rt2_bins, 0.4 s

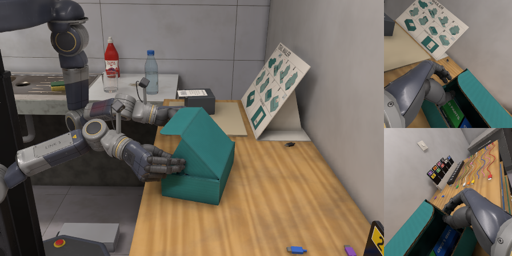R 550 -107 903, 90 37 -23, 38 -92 0, 0, tips 13 38 124, 23 52 125, 8 53 127, -11 43 56, -22 42 51. L 545 107 907, 86 -40 -31, -42 -91 0, 28, tips 14 -26 124, 22 -70 126, 5 -68 126, -10 -41 59, -22 -40 53. Base. Camera 770 -844 1335, -23 89 -40, 97 25 1

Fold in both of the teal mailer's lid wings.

0 128 128 128 128 128 128 255 129 128 128 128 128 128 128 127 127 128 128 128 128 128 128 98 141 131 130 131 119 76 128 136 128 129 123 129 128 120 128 128 127 131 128 129 131 128 128 128
